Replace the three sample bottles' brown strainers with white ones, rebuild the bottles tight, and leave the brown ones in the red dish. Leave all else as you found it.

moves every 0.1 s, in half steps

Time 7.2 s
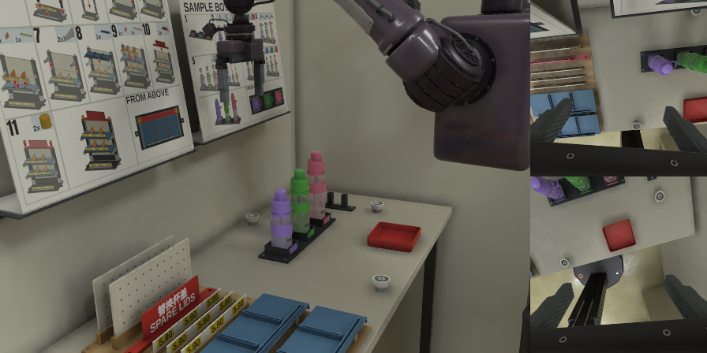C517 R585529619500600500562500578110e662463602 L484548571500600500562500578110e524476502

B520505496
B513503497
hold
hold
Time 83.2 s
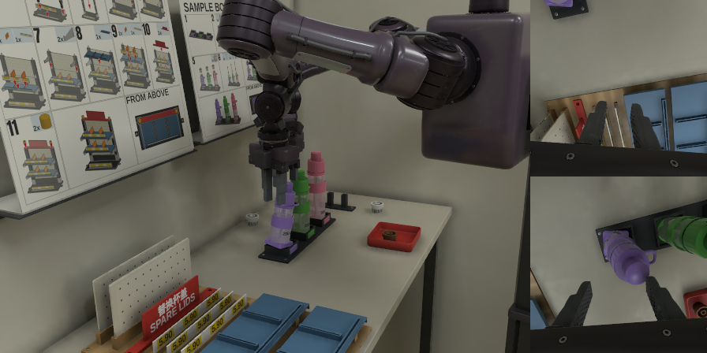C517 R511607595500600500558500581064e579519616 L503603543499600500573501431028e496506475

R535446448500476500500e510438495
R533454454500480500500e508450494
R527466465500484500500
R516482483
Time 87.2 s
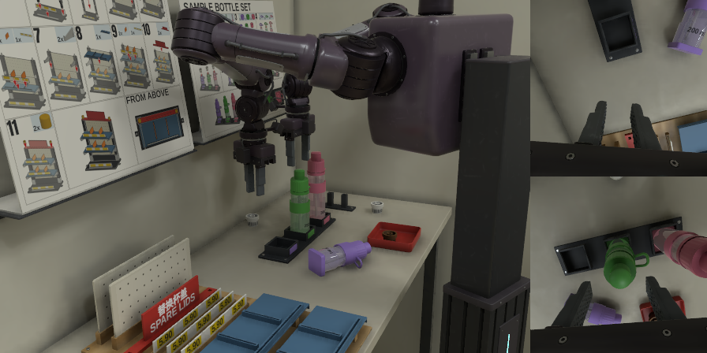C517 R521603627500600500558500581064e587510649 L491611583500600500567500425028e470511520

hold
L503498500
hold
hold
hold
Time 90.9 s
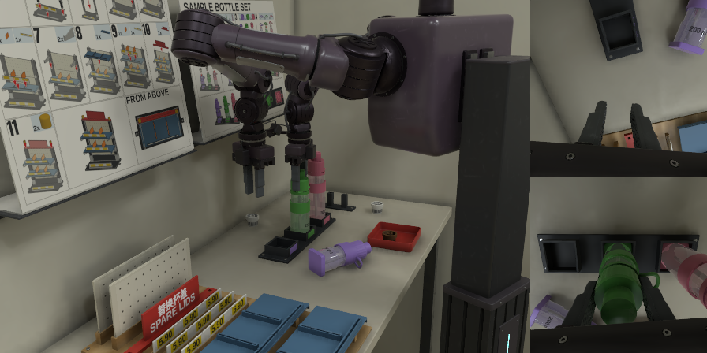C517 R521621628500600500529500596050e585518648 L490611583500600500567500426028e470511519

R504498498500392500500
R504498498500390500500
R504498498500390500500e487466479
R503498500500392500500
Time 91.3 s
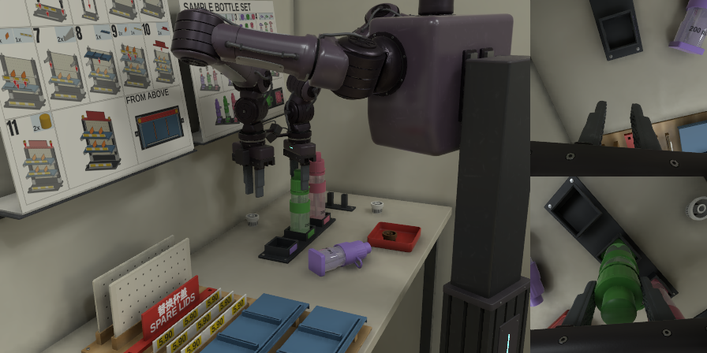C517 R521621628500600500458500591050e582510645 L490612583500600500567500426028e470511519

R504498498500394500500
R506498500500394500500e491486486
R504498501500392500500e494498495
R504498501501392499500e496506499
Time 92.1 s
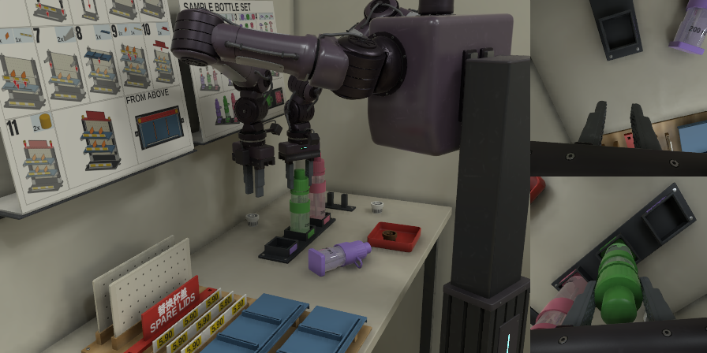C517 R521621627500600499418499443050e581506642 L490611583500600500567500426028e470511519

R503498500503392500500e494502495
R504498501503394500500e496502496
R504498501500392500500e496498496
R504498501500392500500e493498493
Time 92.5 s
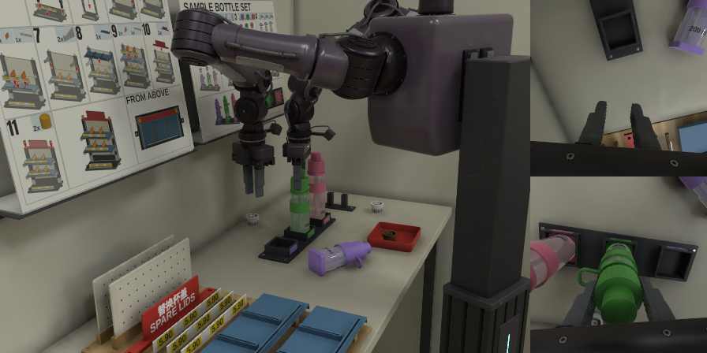C517 R521621627500600499486499401050e581506642 L490611583500600500567500426028e470511519

R503498500501392501500e494500495
R503498500501392501500e497502497
R503498500501392501500e497502497
R503498500501392501500e497502497
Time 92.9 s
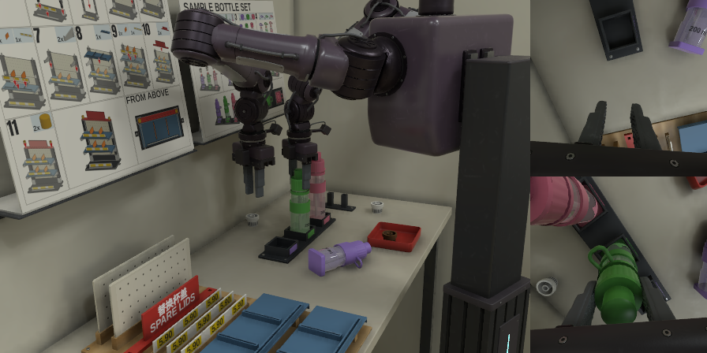C517 R521620627500600500562500422050e581505642 L490612583500600500567500426028e470511519

R503498500501392501500e496504499
R503498500501392501500e497506500
R503498500501392501500
R503498500500392500500e490484482
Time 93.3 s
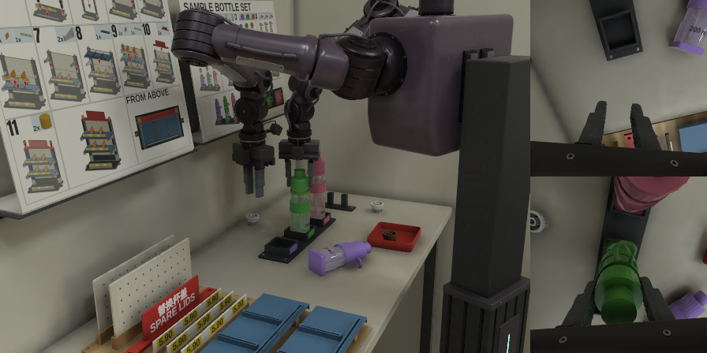C517 R521620628500600500598500482050e581504641 L490612583500600500567500426028e470511519

R503498500500392500500
R503498500501416501500
R504498498501460501500
hold
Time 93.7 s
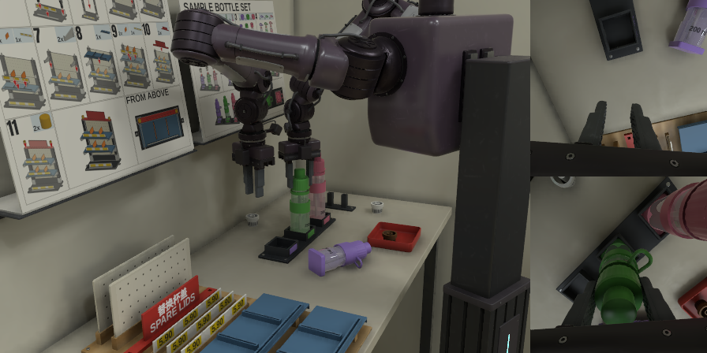C517 R521620627500600500592500540050e579500637 L490611583500600500567500426028e470511519

hold
R503498500500500500511
hold
R503498500
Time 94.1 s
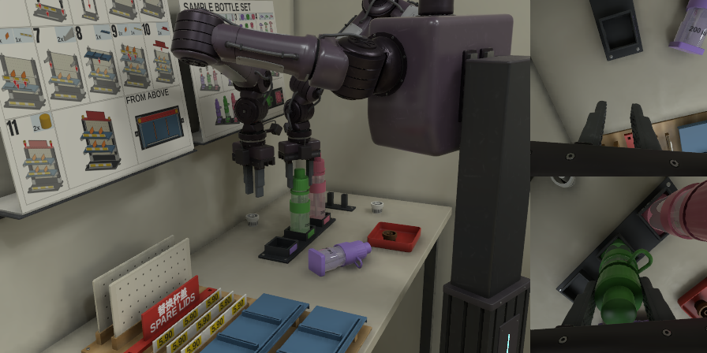C517 R521620628500600500592500540052e579500637 L490611583500600500567500426028e470511519

hold
hold
hold
R503498500500508500500
R503498500500546500500
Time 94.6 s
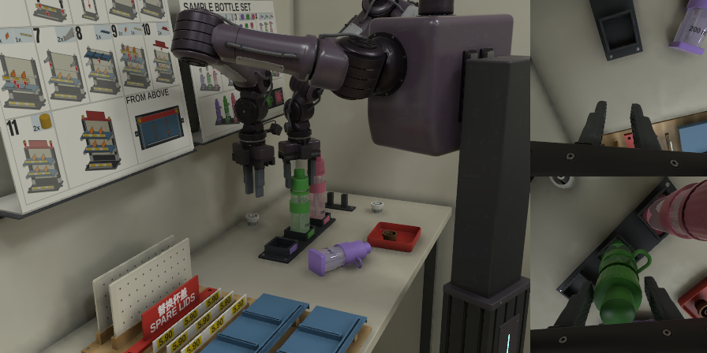C517 R521620628500600500593500538061e579500637 L490611583500600500567500426028e470511519

R504500498500588500500
R504500498499606501500
R503500500499610501500
R504498501500610500500
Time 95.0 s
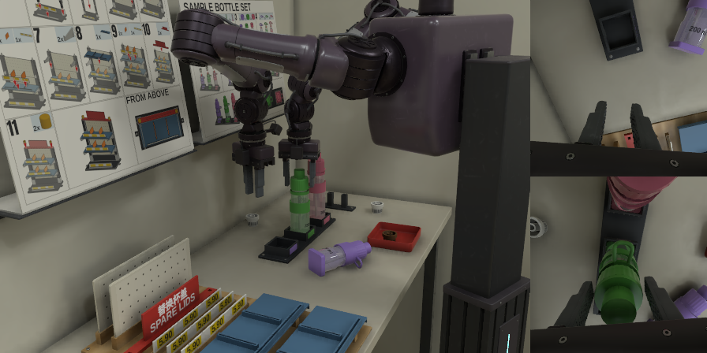C517 R521620627500600500594500465061e582507643 L490611583500600500567500426028e470511519

R503498500500610500500
R501498499500608500500
R504500498500610500500
R504500498500610500500
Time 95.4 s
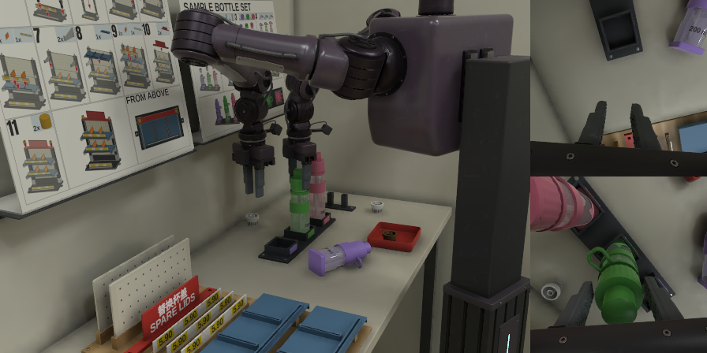C517 R521620627500600500537500407061e584515647 L490611583500600500567500426028e470511519

R503498500500608500500
R503498500500608500500e504524507
R503500500500610500500
R503498500500610500500
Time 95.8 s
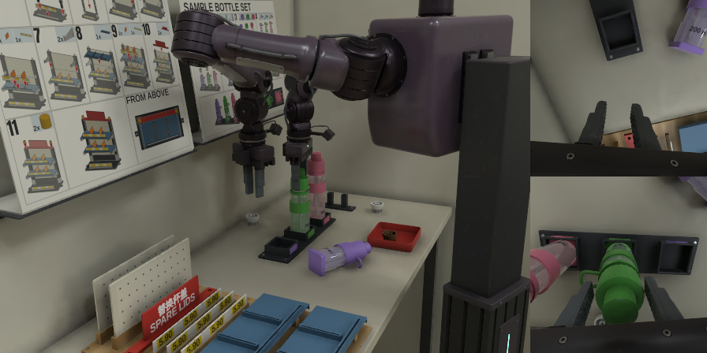C517 R521620628500600500456500410061e586521650 L490612583500600500567500426028e470512519

R504498498500610500500e500514503
R504500498500608500500e497504497
R503500500500608500500e496500496 Le502498507
R504498498500610500500e497500497
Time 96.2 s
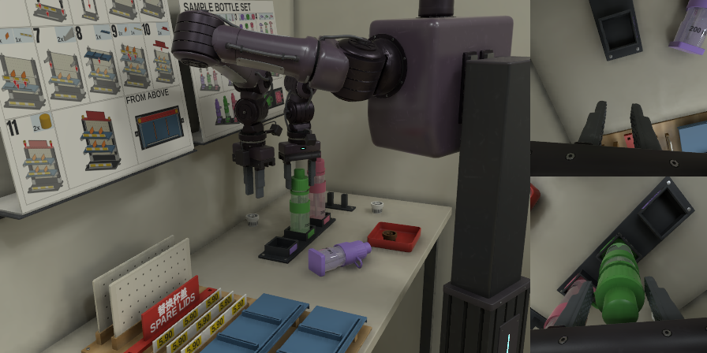C517 R521621627500600500404500472061e586523650 L490612583500600500567500426028e470512519

R503494500500602500500e497498497
R504502498500564500500
hold
hold
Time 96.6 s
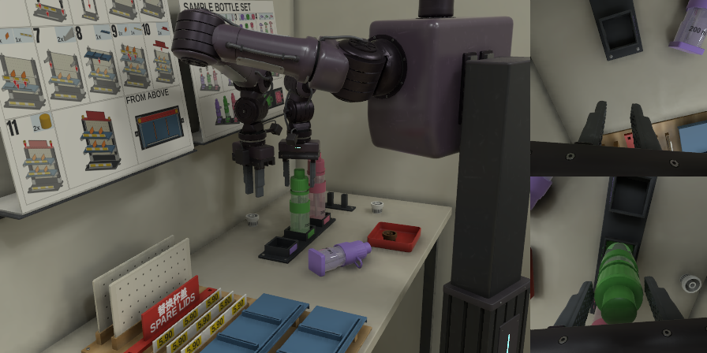C517 R521620627500600500402500521061e586523650 L490611583500600500567500426028e470511519

R504498501500500500500
R504498498500500500460
R504498498500500500460
R503498500500500500460
hold
R503500500500500500460
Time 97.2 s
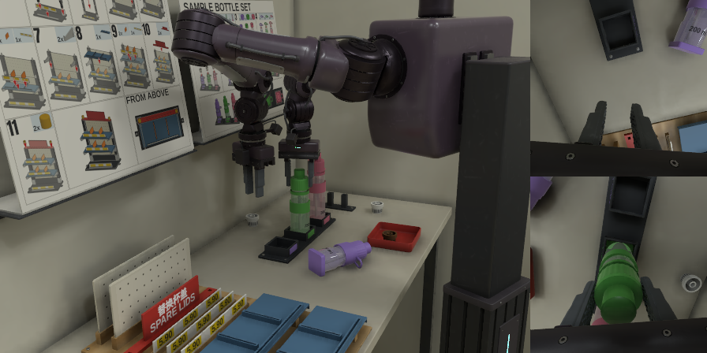C517 R521620628500600500402500521051e586523650 L490611583500600500567500426028e470511519

R504500498500500500490
R504500498500492500490
R504500498500454500490
R504498498500412500500
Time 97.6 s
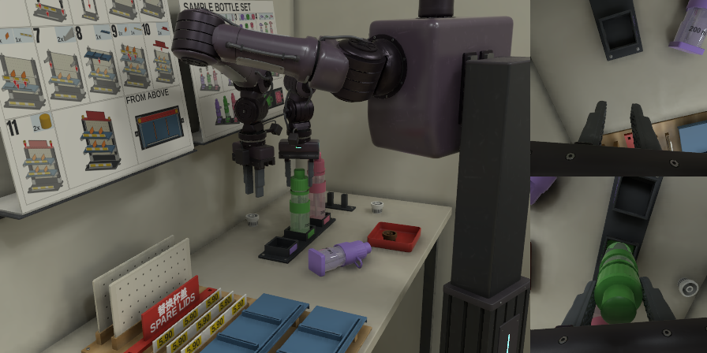C517 R521620628500600500400500506050e586522650 L490611583500600500567500426028e470511519

R504498498500394500500
R504498498500392500500e487470485
R504498498500392500500
R506498500500392500500
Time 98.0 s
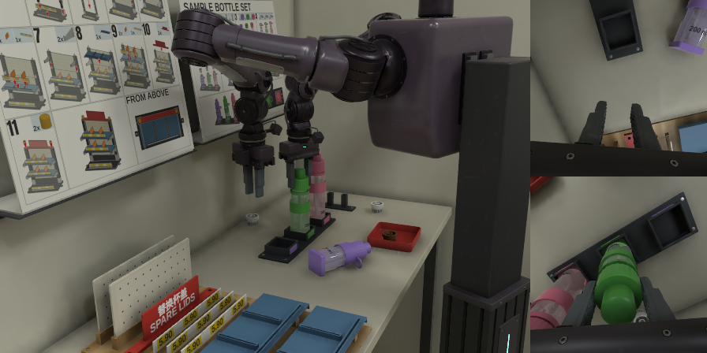C517 R521620627500600500427500432050e584515648 L490611583500600500567500426028e470511519

R506498500500392500500
R503498500500392500500e484466476
R503498500501392499500
R506498500501392499500
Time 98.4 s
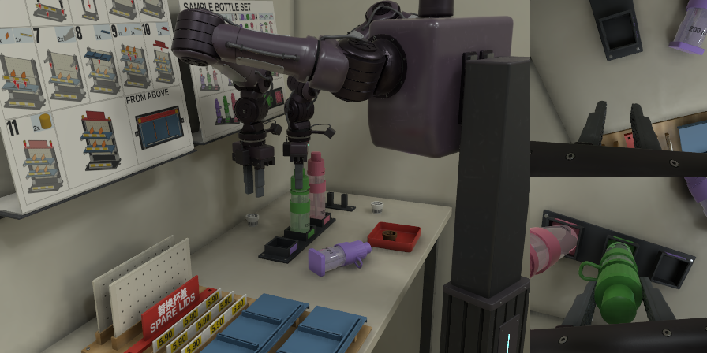C517 R521620627500600500490500400050e582508643 L490611583500600500567500426028e470511519

R504498501500392500500e491482483
R504498501500390500500e493494490
R504498501501390499500e493500493
R504498501503392500500e494504497
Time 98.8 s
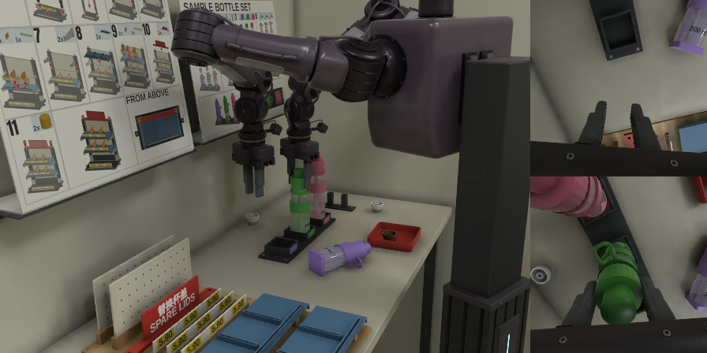C517 R521620627500600500574500433050e581505641 L490611583500600500567500426028e470511519

R504498501501392501500e496506499
R504498501500390500500e494496492
R504498501503390500500
R503498500503400500500
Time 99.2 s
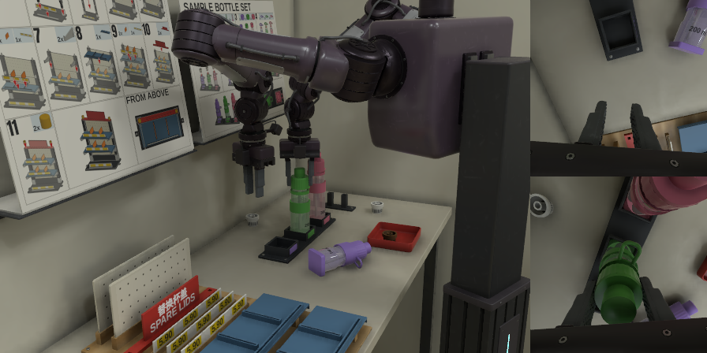C517 R521619627500600499600501510050e581503640 L490611583500600500567500426028e470511519

R503500500503438500500
hold
R503498503500496500500
R503498503
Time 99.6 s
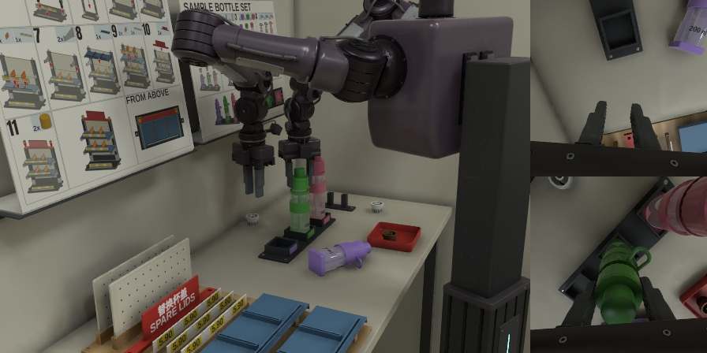C517 R521619627500600500593500537050e580501638 L490611583500600500567500426028e470511519

hold
hold
R503500500503500500511
hold
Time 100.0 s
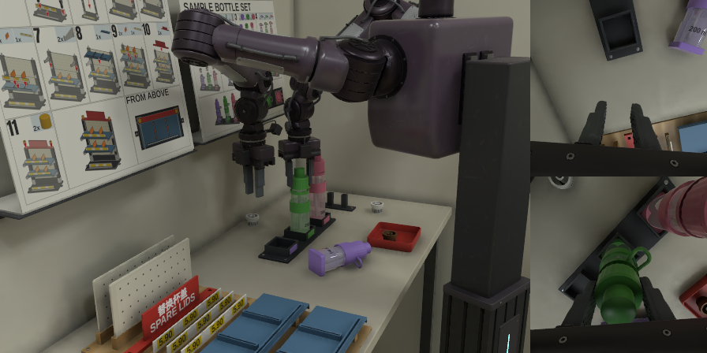C517 R521619627500600500593500537050e580501637 L490611583500600500567500426028e470511519

hold
hold
hold
R504498498
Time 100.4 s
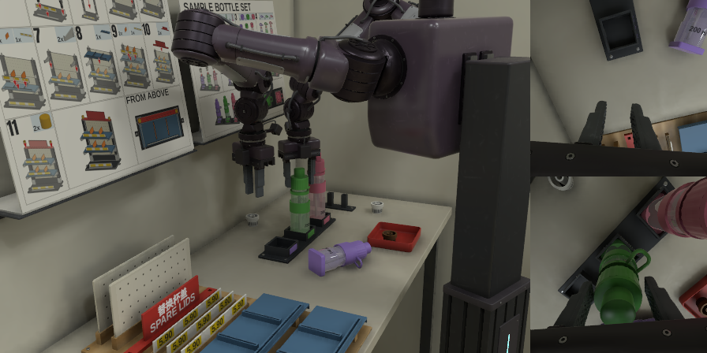C517 R521620628500600500593500537061e580501637 L490611583500600500567500426028e470511519

R504498498500508500500
R503498497499546501500
R503498497499588501500
R503498500500606500500
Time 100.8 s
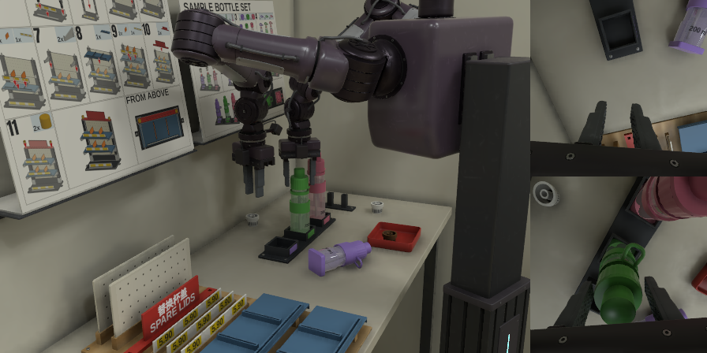C517 R521619627500600500600500503061e581503640 L490611583500600500567500426028e470511519

R504500501500610500500
R503500500500610500500
R503498500500610500500
R504498498500608500500
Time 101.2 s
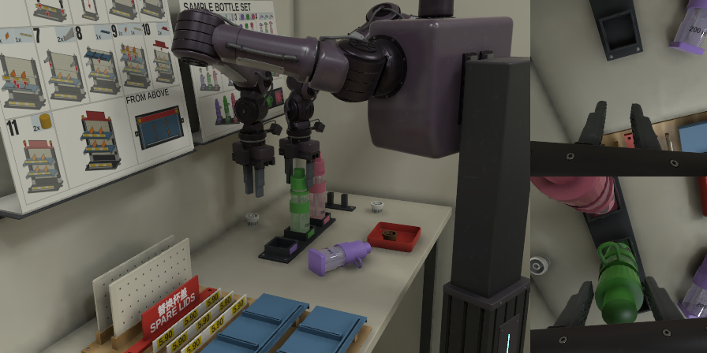C517 R521619628500600500569500428061e583511645 L490611583500600500567500426028e470511519

R504500498500608500500
R503500500500610500500
R503498500500610500500
R504498498500608500500
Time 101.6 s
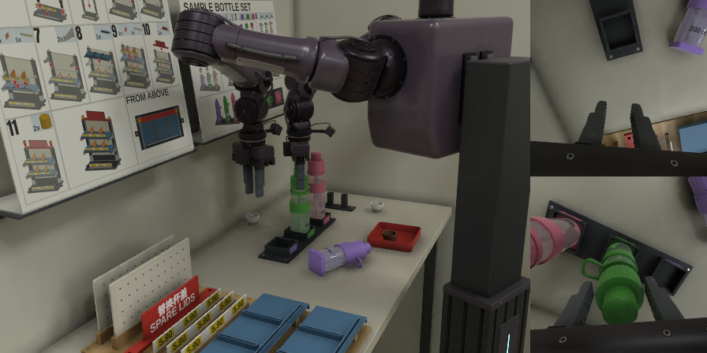C517 R521619628500600500493500400061e585519649 L490611583500600500567500426028e470511519

R504500498500608500500
R503500500500610500500e499516501
R503498500500610500500e497500497
R503498497500610500500e497494497
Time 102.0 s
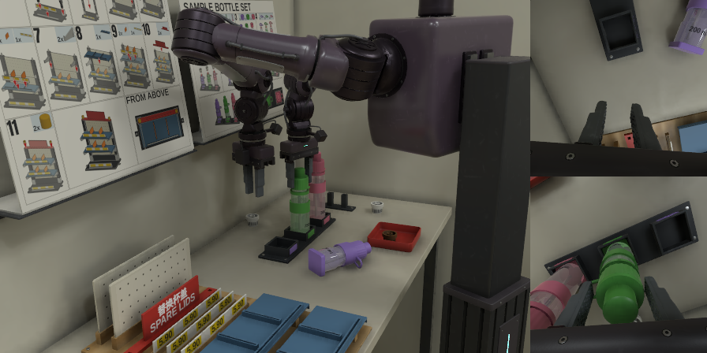C517 R521619628500600500421500438061e586522650 L490611583500600500567500426028e470511519

R503498497500608500500
R501496501500610500500e497500497
R504502501500602500500
R503498500500562500500
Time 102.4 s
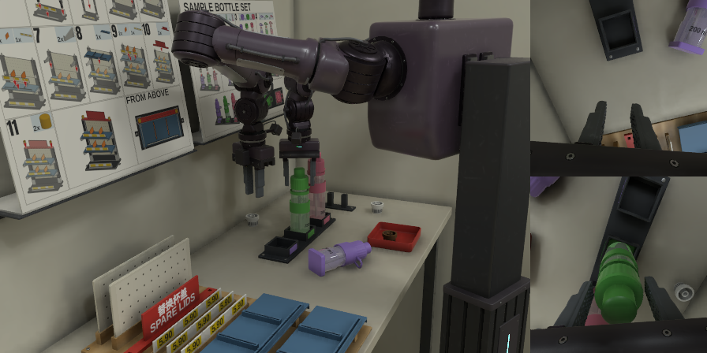C517 R521620628500600500401500514061e586523650 L490612583500600500567500426028e470512519

R504498498500522500500
hold
hold
R503498500500500500460
R503498500500500500460
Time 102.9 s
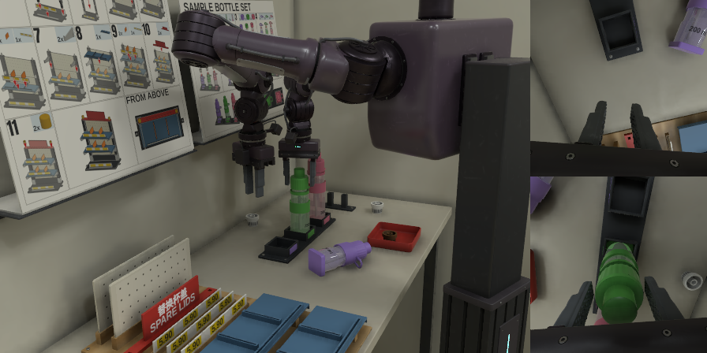C517 R521619628500600500403500524061e586524650 L490611583500600500567500426028e470512519

R503498500500500500460
hold
R503500500500500500490
R504500498501500501490
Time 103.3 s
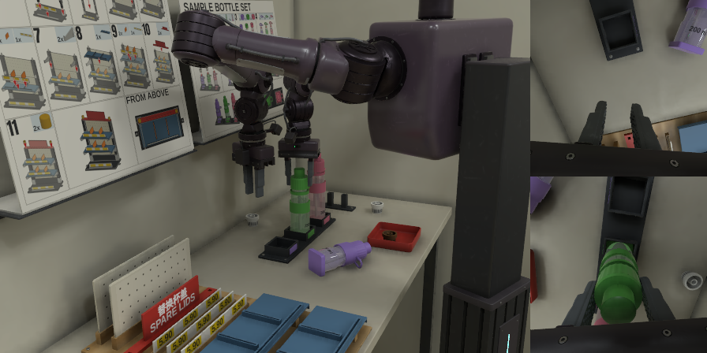C517 R521619628500600500403500524050e586524650 L490611583500600500567500426028e470512519

R504500498501492501490
R503500500500456500500
R503498500500416500500e490474490
R503498500500396500500
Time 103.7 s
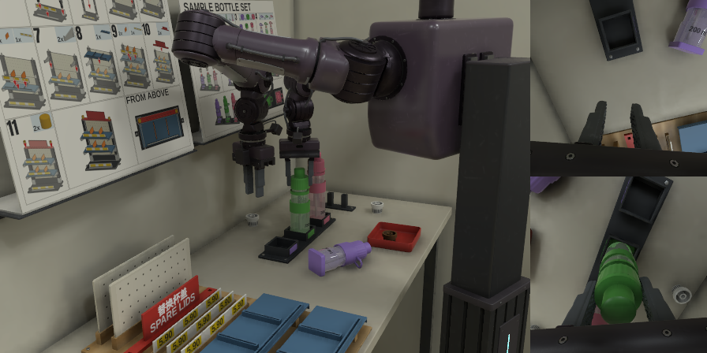C517 R521619628500600500400500491050e586521649 L490611583500600500567500426028e470511519

R503498500500394500500
R504498498501394501500
R506498500500394500500e490470485
R506498500500394500500
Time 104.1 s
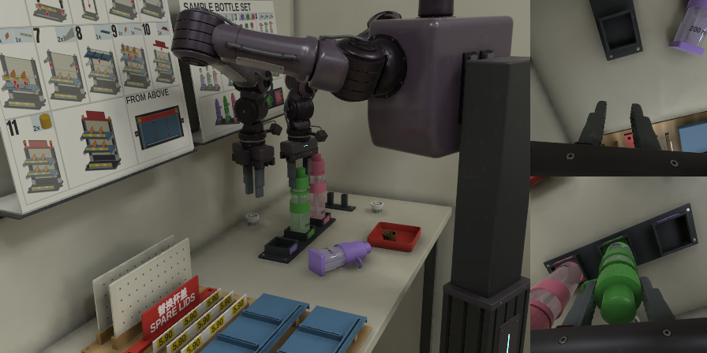C517 R521619627500600500430500428050e584514647 L490612583500600500567500426028e470511519

R504498498500394500500
R503498500500394500500e485470478
R504498501500394500500
R506498500500394500500
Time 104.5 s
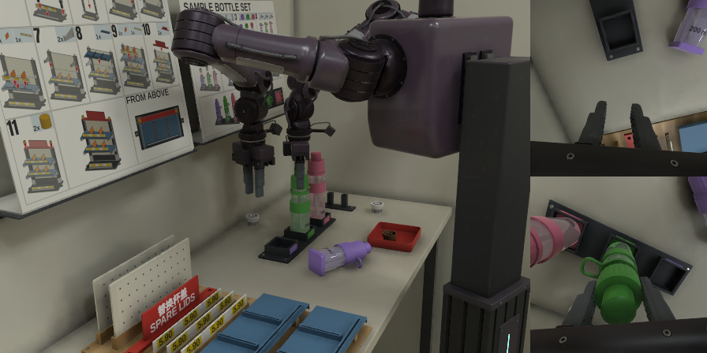C517 R521619628500600500513500401050e582507643 L490611583500600500567500426028e470511519

R506498500500394500500e490486485
R504498498501394499500e493500493
R504498501501394499500
R504498501500394500500e493500493
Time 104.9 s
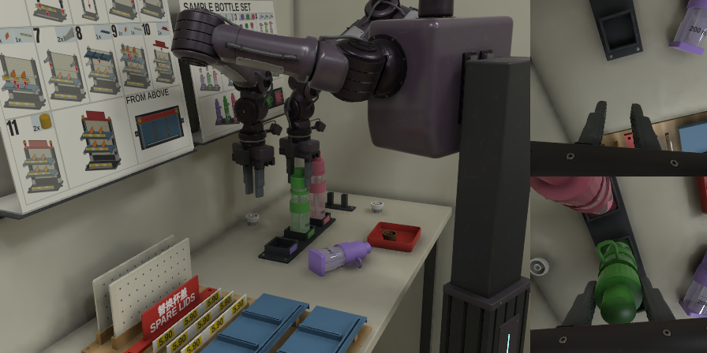C517 R521619627500600500581500441050e581504641 L490612583500600500567500426028e470511519

R504498501500394500500e497506500
R503498500501394499500e493500493
R503496500501402499500
R504490498501440501500
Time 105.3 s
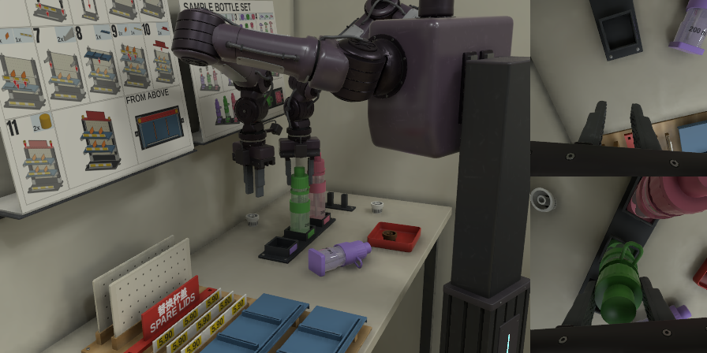C517 R521619628500600500600500507050e581502639 L490611583500600500567500426028e470511519

R503482500501478501500
R503478500
R503478500
hold
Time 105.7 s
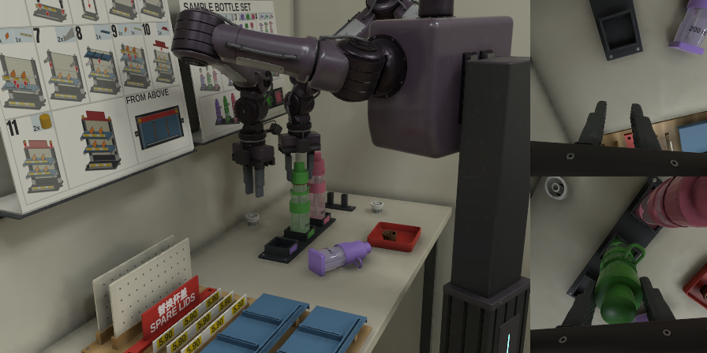C517 R521615628500600501597500525050e582499639 L490611583500600500567500426028e470511519

R504496498
hold
R503498500
R503494500
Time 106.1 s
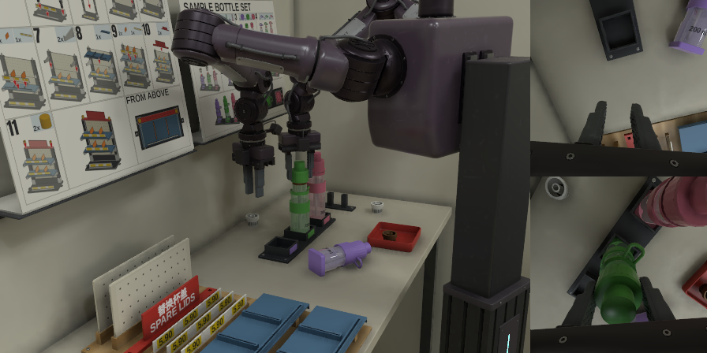C517 R521614628500600500597500525050e582499639 L490611583500600500567500426028e470511519

R503476500
R504456498
R512450490
R523460478
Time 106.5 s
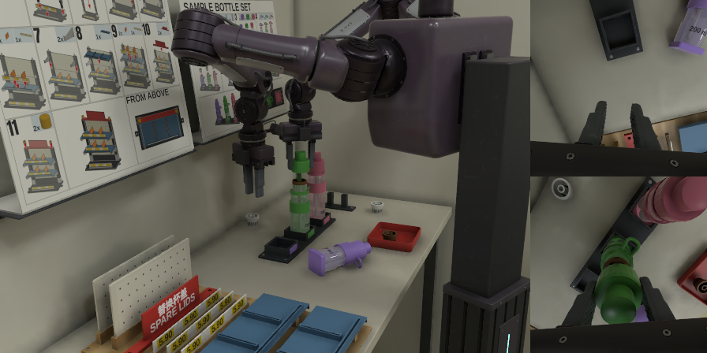C517 R522606626500600501597500525050e585494638 L490611583500600500567500426028e470511519

R543494461500498500500
R559528443
R565550434499498499500
R562556429499496499500 L506498503
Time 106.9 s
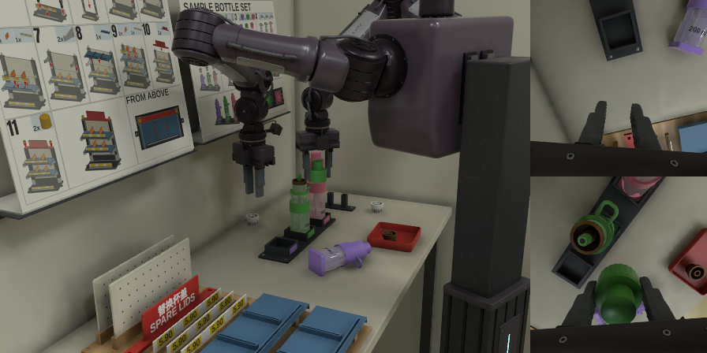C517 R533611616500600500597500526050e587494640 L490611583500600500567500426028e470511519

R557562428 L516490518
R555564431499498501500 L531480537
R553572438499496501500 L544472558
R552578442 L554470571
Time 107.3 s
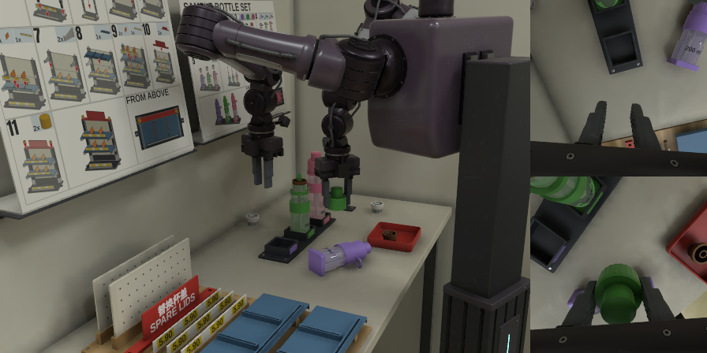C517 R546628599500600500596500529050e580503640 L497607593500600500567500426028e471509528

R549582448500498500500e462574491 L557476576e525484590
R545584452e478600506 L559484578e530486591
R539584462500498500500e490612513 L557490579
R528578474 L557494579
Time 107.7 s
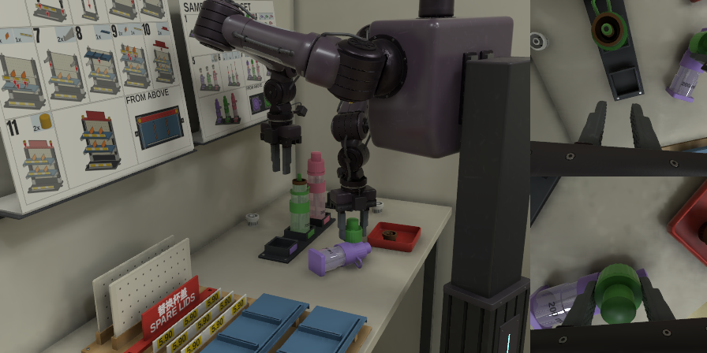C517 R554646590500600500595500530050e575524640 L509604610500600500567500426028e477506547

R515566487501498501500e503580503 L556498578
R514570494 L556504575
R496500502501500499500 L482498475
L457494440
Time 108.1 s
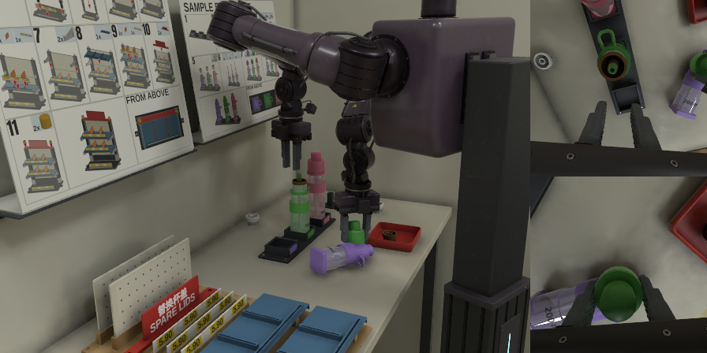C517 R555647590496600498595504530050e576527641 L513604615499600499567500426028e482508557

hold
hold
hold
hold
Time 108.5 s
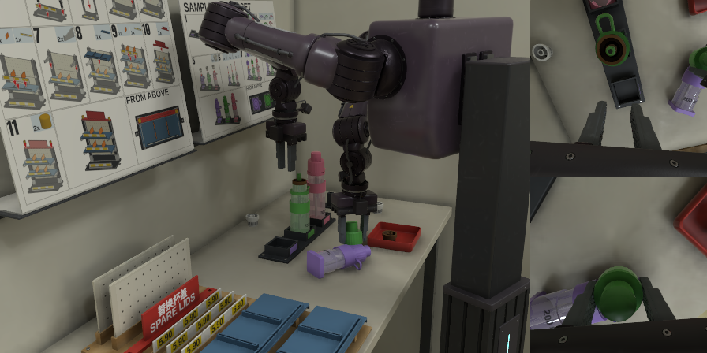C517 R553647589497600499595503530050e575527641 L512604614500600500567500426028e480507553

hold
hold
R500478497 L486496474501498499500
R501458499 L473492450504496496500e470496441
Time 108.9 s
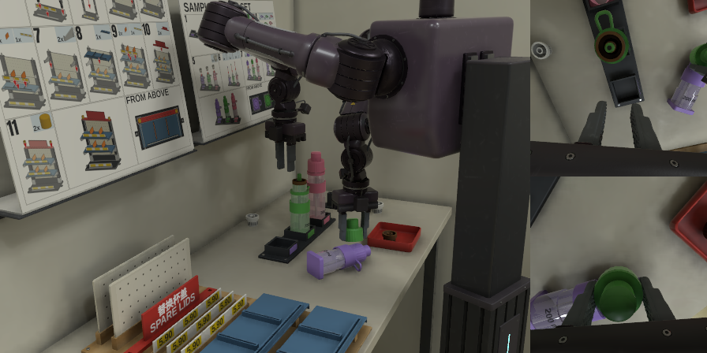C517 R554645589497600498595503530050e576526641 L511604612501600500567500426028e479507551

R502454510 L463488432508492491500e461500408
R504460528503500500500 L455488422511490488500e458508375
R503482558506500500500 L454490418514488485500e469520358
R501504586507502501500 L457488423517486485500
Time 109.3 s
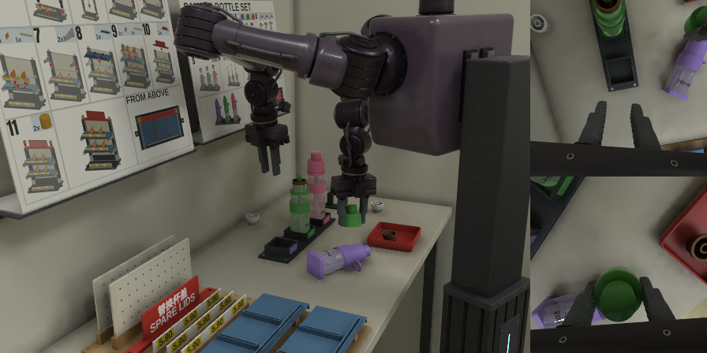C517 R554638596497600501595503530050e580518645 L501601596509599509573500431028e471509524

R503518599511504502500 L466490437514488488500
R502522603514504502500 L476490455511490491500
R500526602517504502500 L489494476
R499532595520506502500e519528518 L498498493
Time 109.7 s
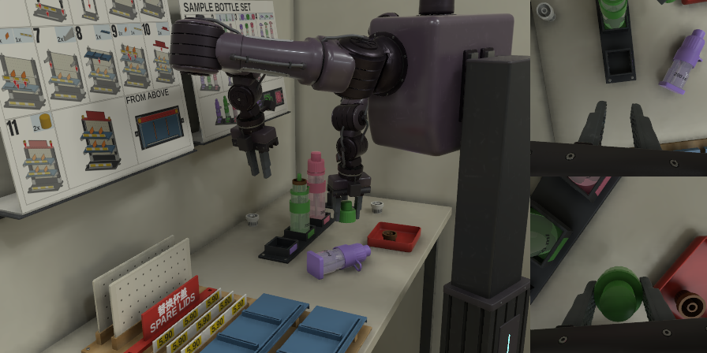C517 R553643621496599513596501527050e586517650 L495599586515597519577500437028e471515502

R499542571520506502500e503548508
R501552545517504502500e494558500 Le499500507
R500550517511502502500e499560501
R501542501e501552499
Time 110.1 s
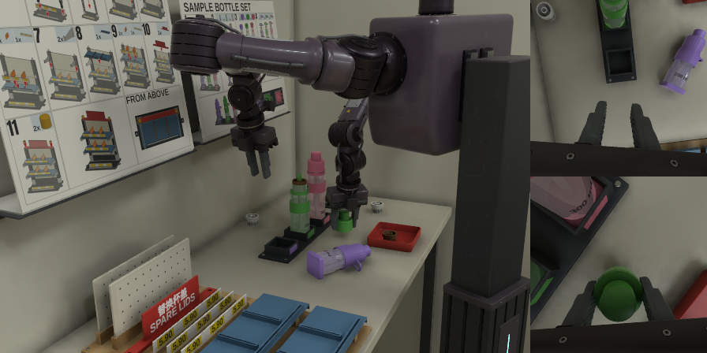C517 R553654629495597523597499524050e587529651 L495600586515597518577500437028e471515503

R503530497
R504520498
R503510500
hold
